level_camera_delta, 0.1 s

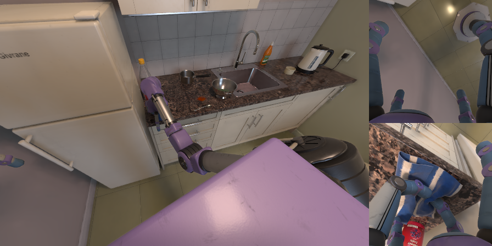R -170 604 610, -1 97 23, -100 0 -2, 0, tips 0 -9 162, 116 0 177, 0 9 163, -125 0 174. L -563 328 87, 0 100 0, 87 0 50, 195, tips 0 110 179, 110 0 179, 0 -110 179, -110 0 179. Camera 617, 0 75 66, 100 0 0

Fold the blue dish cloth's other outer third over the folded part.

R507500492500501500500t500515488i500500500m500476479r497500497 L500500500500500500500
